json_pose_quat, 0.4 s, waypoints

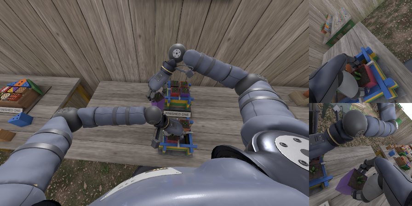R 447 -125 276, 0 -1 -100, -34 94 -1, 51, tips 15 12 125, 24 78 125, 7 79 125, -10 42 56, -22 42 51. L 263 -157 150, 1 -1 -100, 34 94 0, 51, tips 15 -13 124, 24 -80 125, 6 -80 125, -10 -43 56, -22 -42 51. Base. Camera 120 -19 702, 56 -15 -82, -26 -97 0
{"right": {"position": [0.447, -0.125, 0.276], "rotation": [0.002, -0.174, 0.985, -0.004], "gripper": 0.051, "thumb": [0.015, 0.012, 0.125], "index": [0.024, 0.078, 0.125], "middle": [0.007, 0.079, 0.125], "ring": [-0.010, 0.042, 0.056], "little": [-0.022, 0.042, 0.051]}, "left": {"position": [0.263, -0.157, 0.150], "rotation": [0.006, 0.171, 0.985, -0.002], "gripper": 0.051, "thumb": [0.015, -0.013, 0.124], "index": [0.024, -0.080, 0.125], "middle": [0.006, -0.080, 0.125], "ring": [-0.010, -0.043, 0.056], "little": [-0.022, -0.042, 0.051]}, "base": [0.000, 0.000, 0.000]}

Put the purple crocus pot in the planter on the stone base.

{"right": {"position": [0.412, -0.179, 0.310], "rotation": [0.002, -0.276, 0.961, -0.004], "gripper": 0.036, "thumb": [0.016, 0.031, 0.122], "index": [0.023, 0.069, 0.124], "middle": [0.006, 0.069, 0.123], "little": [-0.021, 0.041, 0.051]}, "left": {"position": [0.263, -0.153, 0.173], "gripper": 0.060, "thumb": [0.015, -0.009, 0.124], "index": [0.024, -0.084, 0.125], "middle": [0.006, -0.085, 0.125]}}
